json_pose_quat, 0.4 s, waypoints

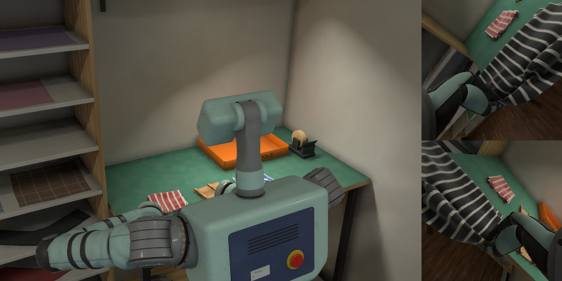R 445 -121 21, -11 1 -99, 99 -1 -11, 0, tips 11 28 104, 17 37 104, 4 38 104. L 444 120 20, -11 0 -99, -99 1 11, 0, tips 12 -28 104, 17 -39 104, 3 -43 103. Base. Camera -703 543 1013, 78 -44 -44, -48 -88 2
{"right": {"position": [0.445, -0.121, 0.021], "rotation": [0.040, -0.708, -0.704, 0.036], "gripper": 0.000, "thumb": [0.011, 0.028, 0.104], "index": [0.017, 0.037, 0.104], "middle": [0.004, 0.038, 0.104]}, "left": {"position": [0.444, 0.120, 0.020], "rotation": [0.037, 0.703, -0.709, -0.040], "gripper": 0.000, "thumb": [0.012, -0.028, 0.104], "index": [0.017, -0.039, 0.104], "middle": [0.003, -0.043, 0.103]}, "base": [0.000, 0.000, 0.000]}

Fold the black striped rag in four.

{"right": {"position": [0.460, -0.120, 0.022], "rotation": [0.035, -0.709, -0.704, 0.036], "thumb": [0.014, 0.044, 0.098], "index": [0.016, 0.028, 0.100], "middle": [0.004, 0.036, 0.102]}, "left": {"position": [0.459, 0.118, 0.021], "rotation": [0.037, 0.703, -0.709, -0.039], "thumb": [0.014, -0.042, 0.099], "index": [0.016, -0.028, 0.099], "middle": [0.004, -0.043, 0.102]}}
